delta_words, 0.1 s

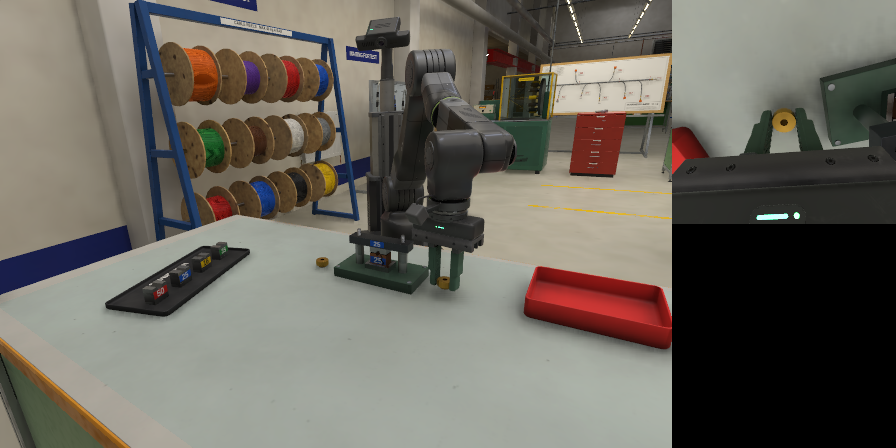R 180 308 606, 0 100 1, -73 0 69, 27. Base. Camera 1257, -1 30 95, 100 5 0

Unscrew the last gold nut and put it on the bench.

R down 13 cw 3 close 27 B500500500
